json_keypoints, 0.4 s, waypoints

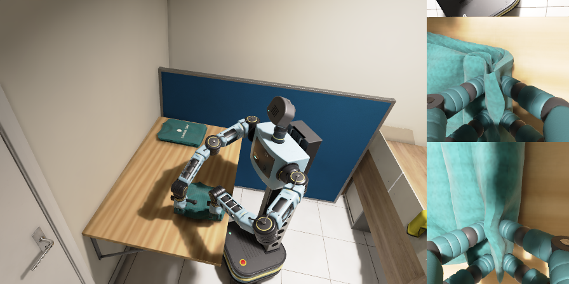R 549 -28 43, -8 -15 -99, 49 85 -17, 2, tips 18 -11 127, 19 7 127, -19 10 128, -19 -9 127. L 382 68 60, -9 -15 -98, 49 85 -18, 5, tips 19 7 131, 19 -15 132, -19 -10 132, -19 8 132. Base. Camera 767 847 1259, -31 -72 -62, -94 33 8
{"right": {"points": [559.3, -10.4, 161.2, 543.9, -37.7, 44.8, 554.9, -18.8, 41.0], "thumb": [18.3, -11.0, 127.5], "index": [18.6, 7.4, 126.7], "middle": [-18.6, 9.7, 127.8], "ring": [-18.6, -9.3, 127.4]}, "left": {"points": [392.9, 86.3, 178.4, 388.3, 79.0, 58.1, 375.8, 57.4, 62.5], "thumb": [18.9, 6.7, 131.4], "index": [18.6, -14.8, 131.9], "middle": [-18.6, -10.2, 132.5], "ring": [-18.6, 8.0, 132.4]}, "base": [0.0, 0.0, 0.000]}

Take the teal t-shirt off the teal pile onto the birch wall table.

{"right": {"points": [557.1, -14.3, 176.7, 542.3, -40.7, 60.2, 552.2, -23.7, 56.8], "thumb": [18.3, 11.0, 114.8], "index": [18.6, -23.1, 103.2], "middle": [-18.6, -24.3, 102.8], "ring": [-18.6, 22.9, 103.3]}, "left": {"points": [391.1, 82.4, 189.8, 385.3, 72.9, 69.9, 375.4, 55.8, 73.4], "thumb": [18.7, -24.2, 109.8], "index": [18.6, 30.6, 98.1], "middle": [-18.6, 33.2, 96.0], "ring": [-18.6, -35.3, 95.0]}, "base": [-0.1, -0.1, 0.000]}
